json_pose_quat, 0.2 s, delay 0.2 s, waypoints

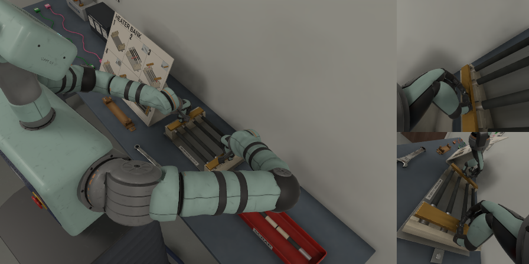R 456 -140 59, 0 -1 -100, 47 88 -1, 2, tips 14 27 91, 16 47 92, 5 37 56. L 485 89 58, 0 1 -100, -96 -28 0, 3, tips 14 -27 90, 15 -50 92, 5 -37 56. Base. Camera -108 -540 1011, 46 44 -77, 67 -74 -1
{"right": {"position": [0.456, -0.140, 0.059], "rotation": [0.000, 0.244, 0.970, -0.007], "gripper": 0.002, "thumb": [0.014, 0.027, 0.091], "index": [0.016, 0.047, 0.092], "middle": [0.005, 0.037, 0.056]}, "left": {"position": [0.485, 0.089, 0.058], "rotation": [0.002, -0.801, 0.599, 0.002], "gripper": 0.003, "thumb": [0.014, -0.027, 0.090], "index": [0.015, -0.050, 0.092], "middle": [0.005, -0.037, 0.056]}, "base": [0.000, 0.000, 0.000]}

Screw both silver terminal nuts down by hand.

{"right": {"position": [0.455, -0.144, 0.060], "rotation": [0.000, 0.543, 0.840, -0.003], "gripper": 0.000, "thumb": [0.016, 0.035, 0.087], "index": [0.017, 0.039, 0.087], "middle": [0.005, 0.037, 0.054]}, "left": {"position": [0.486, 0.089, 0.059], "rotation": [-0.003, -0.587, 0.809, 0.001], "gripper": 0.000, "thumb": [0.016, -0.033, 0.087], "index": [0.016, -0.041, 0.087], "middle": [0.005, -0.037, 0.054]}, "base": [0.000, 0.000, 0.001]}
